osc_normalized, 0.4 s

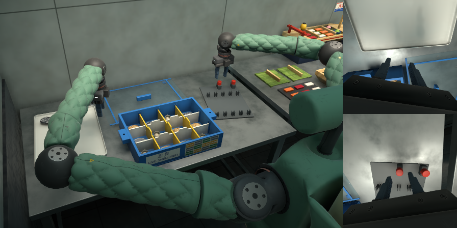R 882 -184 92, 0 0 -100, 0 -100 0, 44. L 756 520 128, -1 0 -100, 93 -38 -1, 49. Base. Camera -316 689 929, 71 -34 -61, -41 -91 4

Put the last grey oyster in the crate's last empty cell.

[0.000, 0.000, 0.000, 0.000, 0.000, 0.000, 0.20, 0.337, 0.494, -0.104, -0.003, -0.005, -0.039, 0.11, 0.000, 0.000, 0.000]
